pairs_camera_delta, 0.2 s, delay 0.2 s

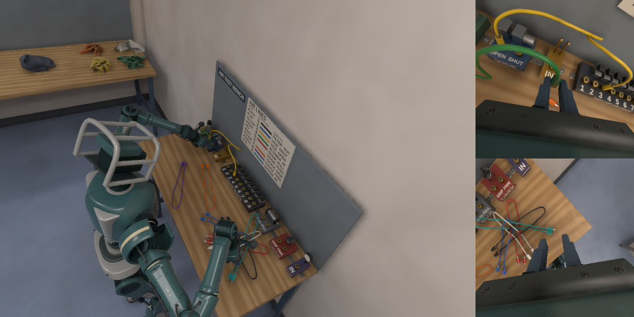R -2 385 1118, 18 70 69, -3 71 -71, 27. L -176 -79 1751, 51 33 79, 61 52 -60, 16. Base. Camera 1344, 13 -70 -70

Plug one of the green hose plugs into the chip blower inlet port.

R: position x=+0 y=+0 z=+0 | L: position x=+54 y=+1 z=+39 rotation rx=+6.0 ry=+3.5 rz=+8.9 grip=-16 | base forward=+0 left=+0 turn_left=+0.0
